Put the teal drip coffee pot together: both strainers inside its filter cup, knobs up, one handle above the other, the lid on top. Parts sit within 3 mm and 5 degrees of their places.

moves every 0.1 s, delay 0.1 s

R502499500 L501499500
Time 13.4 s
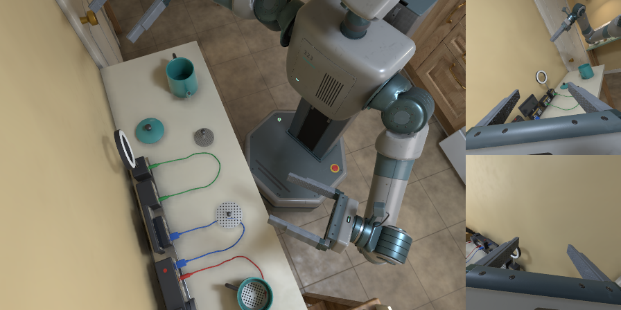C570 R421661391437529428425500566128e437701493 L523695293410507543542535583128e610770276

B497496500
B489487500
R501499503 B479475500
L501497507 B471465500
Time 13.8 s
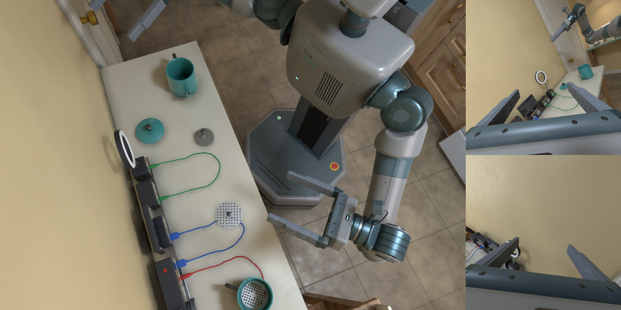C570 R421661396437530428425500566128e437701500 L523696298410507543542535584128e609770283

B467459500
B466458500
B469462500
B476470500
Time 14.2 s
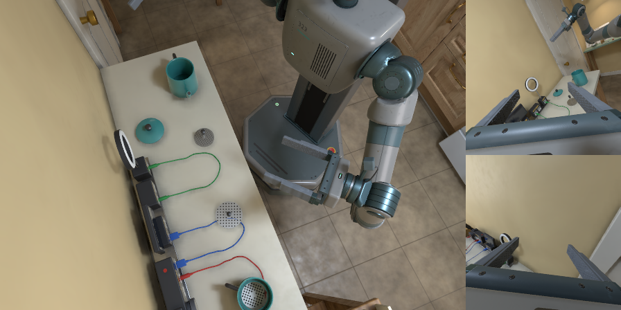C570 R418661422437529428425501566128e435701523 L521695324410507543542536583128e607770305

B486482500
hold
hold
hold
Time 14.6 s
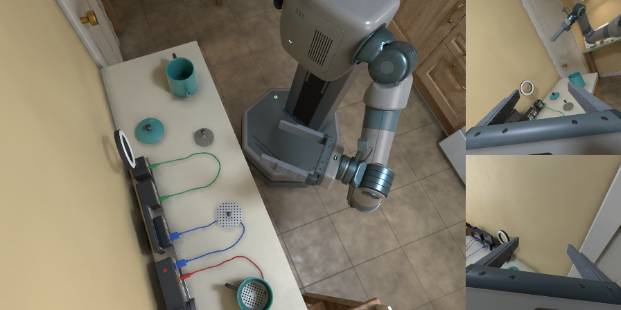C570 R418661427437529428425500566128e434701528 L520695328410507543542535584128e607770311

hold
hold
hold
hold
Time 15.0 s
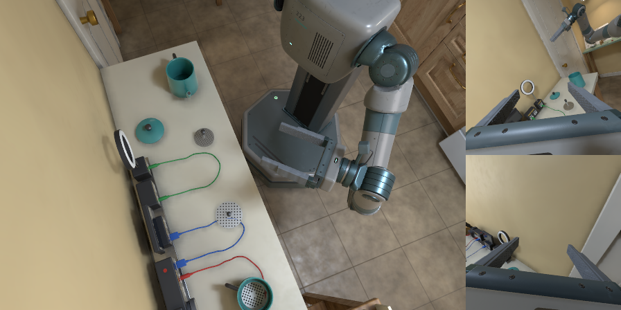C570 R418661427437529428425501566128e434701529 L520695329410507543542536583128e606770311

hold
hold
hold
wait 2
R501495500e500496499 L501495500e499496500
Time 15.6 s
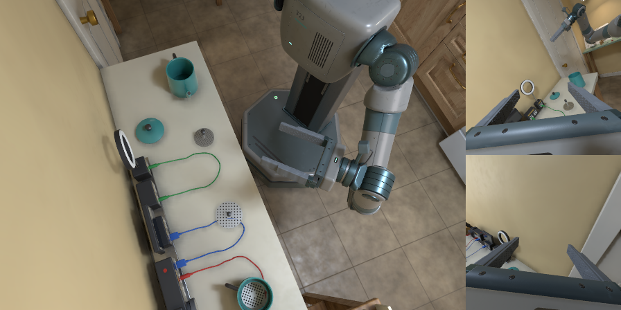C570 R418661427437529428425501566128e434701529 L520695329410507543542535583128e607770311

R501488500e500490499 L501488500e499489500
R502480500e500482499 L501481500e500481500
R502474501e499475499 L502474501e500476499
R502468501e499470499 L502469501e498471496
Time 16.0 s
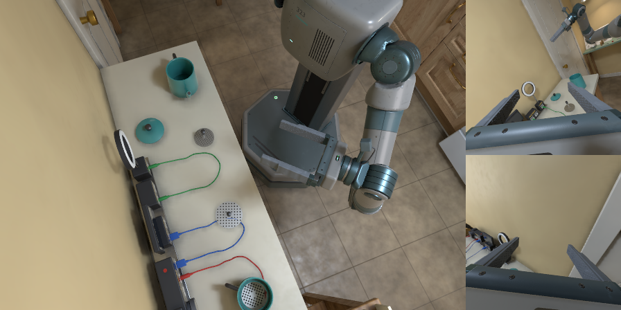C570 R418655427437529428425501566128e434695529 L520689329410507543542535583128e606764311

R502469500e499471499 L502470500e498472497
R501472500e499474499 L501473500e499474499
R501474500e499475499 L501474500e499475500
R501473501e499475499 L501474500e499475500
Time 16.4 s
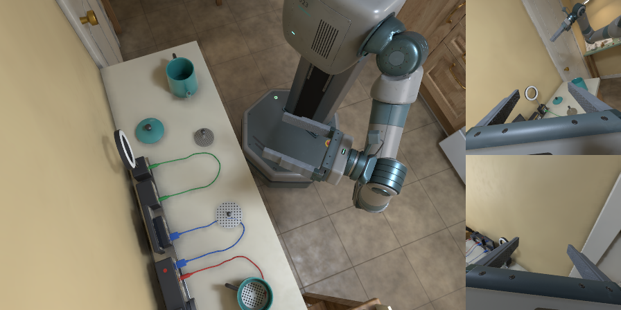C570 R418645427437529428425500566128e434685528 L520679329410507543542535583128e606754310

R502474501e499475499 L502474500e499475500
R502474501e499476499 L502475500e500476500
R502475500e499477499 L502476500e500477501
R502476500e500478499 L501477501e500477502
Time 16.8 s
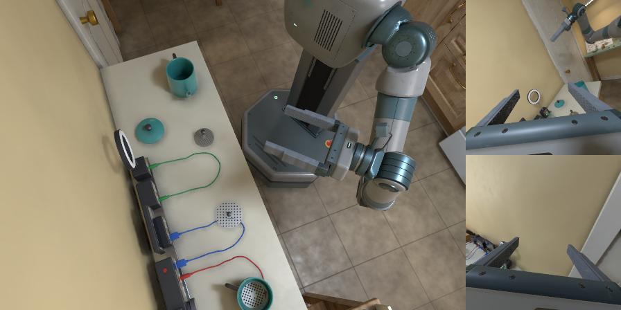C570 R418636427437529428425500566128e434675528 L520669328410507543542535583128e606745309

R501476500e500477499 L501476501e500476502
R501474500e499476499 L501474501e499475500
R502475500e499476499 L502475500e499476500
R502479501e500481499 L502479500e500480503
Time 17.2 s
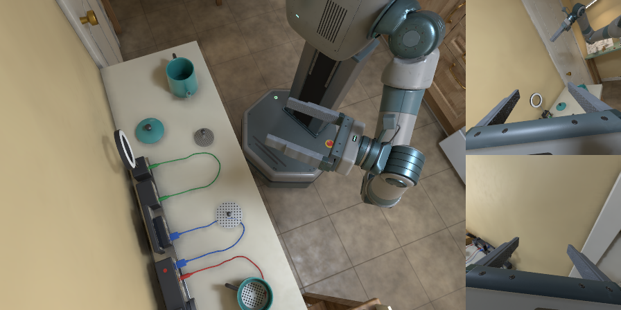C570 R418627427437529428425501566128e434667528 L520661329410507543542535583128e606736310

R502486501e500488500 L502487500e501486506
hold
hold
hold
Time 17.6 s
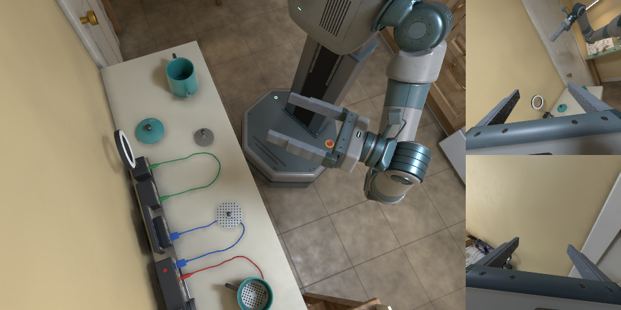C570 R418624427437529428425500566128e434664529 L520658329410507543542535583128e607733311

hold
hold
hold
L502506489501497498500
L501516477503493496500
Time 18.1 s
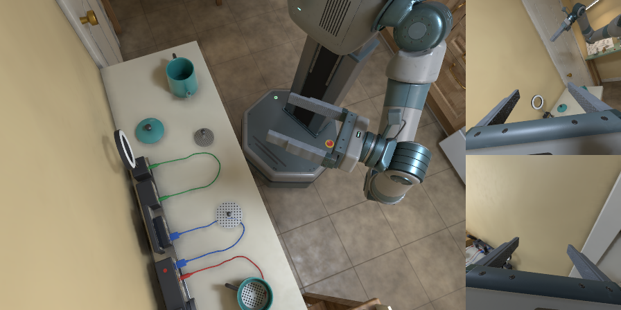C570 R418624427437529428425501566128e434664529 L520658328410507543542535583128e607733311

L501526463504489494500
L502533454505486492500
L503537448506484491500
L503539446506483490500
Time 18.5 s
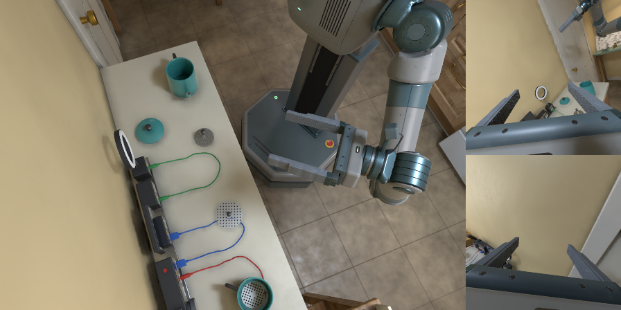C570 R418624427437529428425501566128e434664529 L520668315406513530533528590128e615736315

L503540446506483490500e517506509
L503540446506483490500
L503540446506483490500
L503540446506483490500
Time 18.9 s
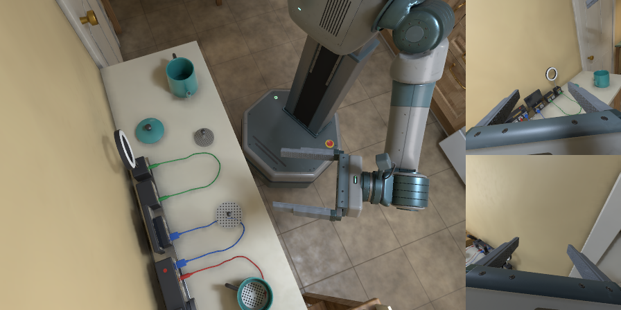C570 R418624427437529428425501566128e434664529 L521682295403523512516517597128e621738318

L503540447506483489500
L504540447505483489500e503500501
L505539446505483490500
L504540446506483490500
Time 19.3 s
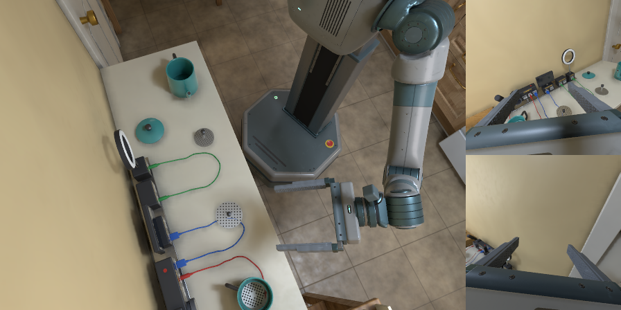C570 R418624427437529428425500566128e434664529 L521697275407535494497509600128e623738318

L504540447506482490500
L504540447506482490500
L504541448506483490500
L502541450505483490500e484498494
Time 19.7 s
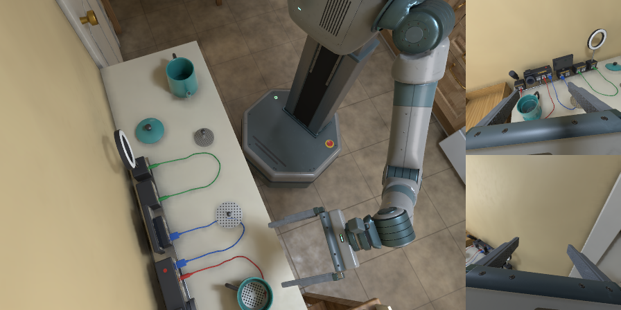C570 R418624427437529428425500566128e434664529 L522712256415548478477503597128e622736317

L497542457505484490500e479500497
L491541466505485491500e475502499
L488534478504487493500
L488526488503490495500
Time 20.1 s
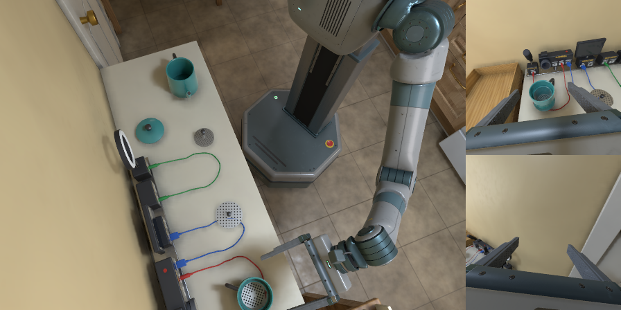C570 R418624427437529428425500566128e434663529 L521728240426559467459500591128e615737316

L493514495
hold
L500500500
hold
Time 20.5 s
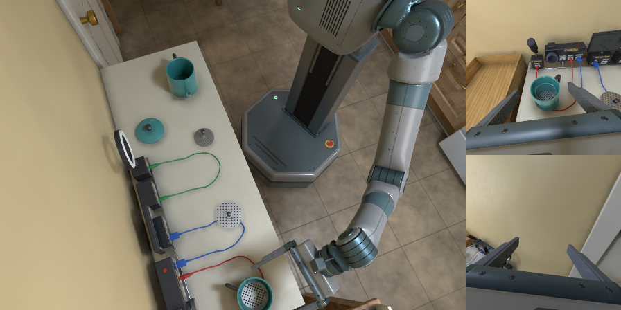C570 R418624427437529428425501566128e434663529 L518734238431562463453500588128e612737317

hold
hold
hold
L502498501
hold
